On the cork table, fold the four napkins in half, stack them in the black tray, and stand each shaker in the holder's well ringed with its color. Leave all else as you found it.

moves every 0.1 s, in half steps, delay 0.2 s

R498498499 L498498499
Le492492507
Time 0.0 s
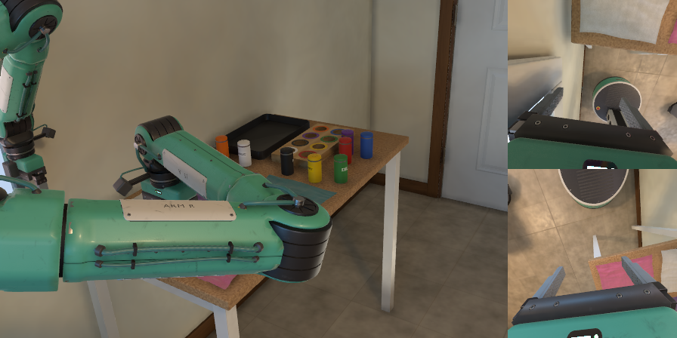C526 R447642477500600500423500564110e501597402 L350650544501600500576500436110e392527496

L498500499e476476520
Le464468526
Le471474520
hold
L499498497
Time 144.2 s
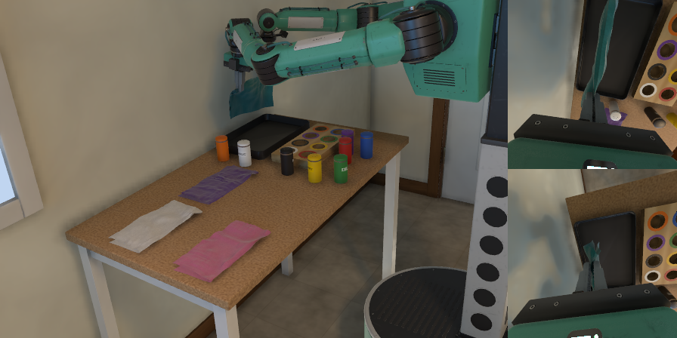C526 R497643747490599506581512442007e597592744 L474643714491599507581511442002e506593620

R482542516505502504500 L481544513502500505500
R490536508 L490538508
R496534505503500503500 L494534504503500503500
R497532503503500503500 L497532503503500503500
R499532502503500503500 L497532501503500503500
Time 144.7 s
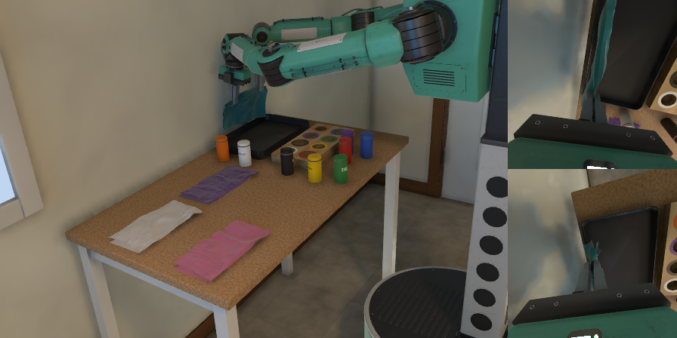C526 R492653750488599509580515442007e593596738 L469654717488599508580514442002e510597625

R499532502503500503500 L499530502503500503500
R499530502503500503500 L498528499503500503500
R500526500503500503500 L501526498
R503520499 L502522496503500503500
R506518496503500503500 L503518497
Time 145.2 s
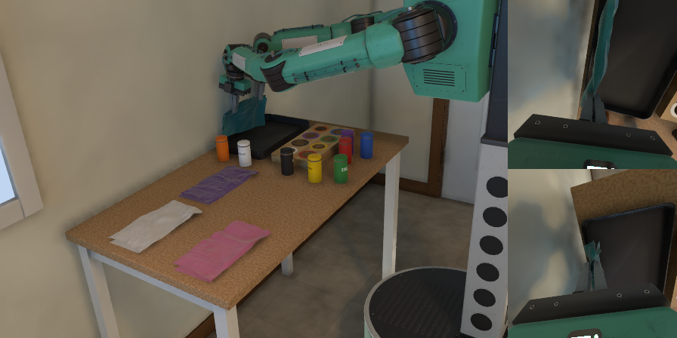C526 R491662751485598511580518442007e593600737 L468662718486598510580518443002e512601625

R509514495502500505500 L507512494503500503500
R514512493503500503500 L513510491502500505500
R516508490503500503500 L517510488502500505500
R517510486503500503500e516508514 L517510486503500503500e495508482
R519510487503500503500 L517510486503500503500
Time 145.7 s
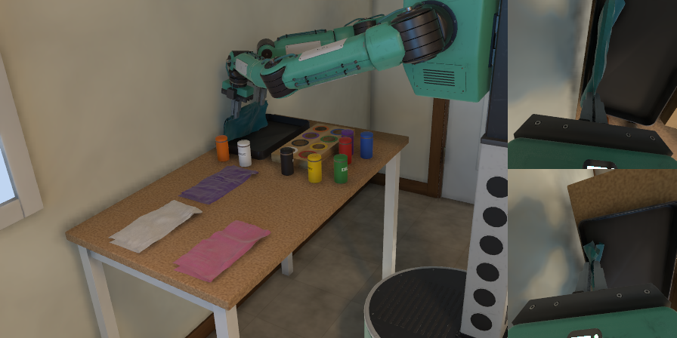C526 R493666749482598513579522443007e596604739 L470667717482598512579522443002e511605621

R518512489503500503500 L517512486505502504500
R519514487504500506500 L519516487505502504500
R520516485504500506500 L520516485505500504500
R522516486503500503500 L520514485502500505500
R520516485503500503500 L520516485502500505500
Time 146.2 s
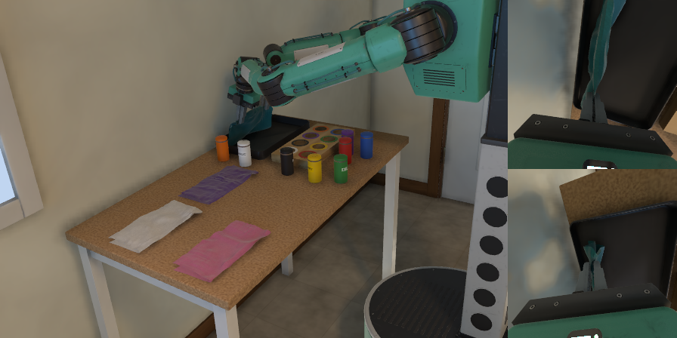C526 R498670746478596516578528444007e603607744 L475671713478596516578527444002e508608614

R521518487504500506500 L520518485505500504500
R522518486 L523518484505500504500
R522518486503500503500 L523518484503500503500
R520518485505500504500 L520518485503500503500
R523520484503500503500 L520518485502500505500
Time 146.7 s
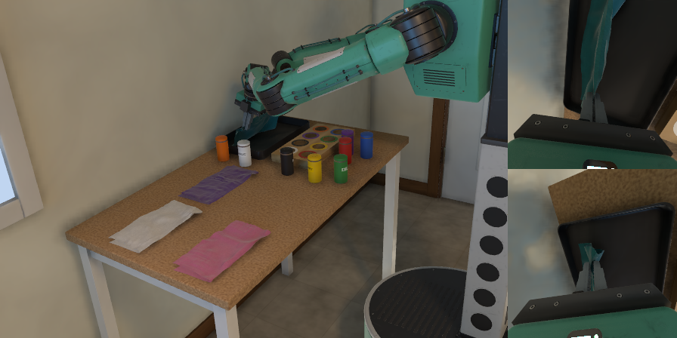C526 R503675743474595519577532445007e609611747 L480676710474595519577532444002e508613607

R522518486503500503500 L521518483502500505500
R522518486503500503500 L523518484503500503500
R523520484503500503500 L522518486503500503500
R522518486503500503500 L520518485503500503500
R519516487503500503500 L518516484505500504500
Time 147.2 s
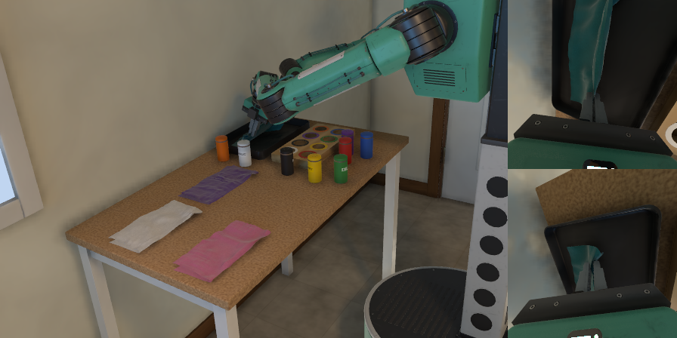C526 R509682738470593522575537446007e614616748 L486682706471593521575536445002e508617602

R517516486503500503500 L519516487
R517514486503500503500 L519516487503500503500
R518514489501500503500 L517512488
R518514489501500503500 L515512487503500503500e500504491
R516512490501500503500 L516512490
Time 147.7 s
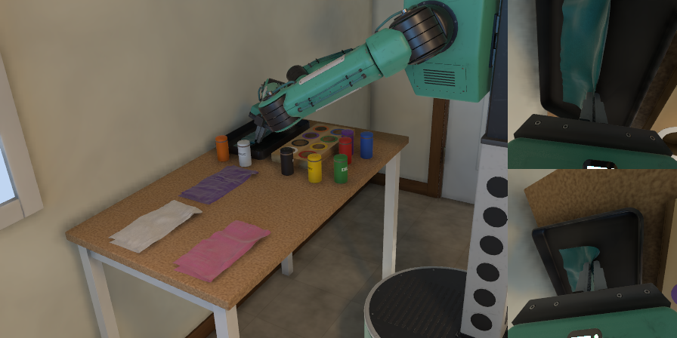C526 R513686735468592523574540446007e619619749 L490686703468592523575540446002e509620597

R512508492503500503500 L513508491501500503500
R509504495 L510504493501500503500
hold
hold
hold
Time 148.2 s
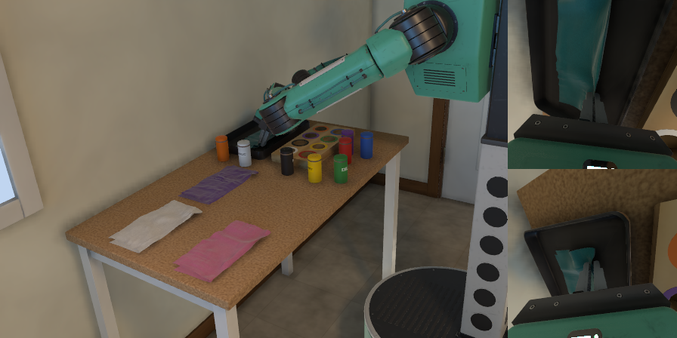C526 R515688734466591525574542447007e621621750 L492689701466591525574542447002e509621595

hold
R503498497500500500505 L501498498500500500510
R503496497500500500510 L503496497500500500514
R503494497 L504494495
R503492497500500500505 L506492496502500501506
R506494496
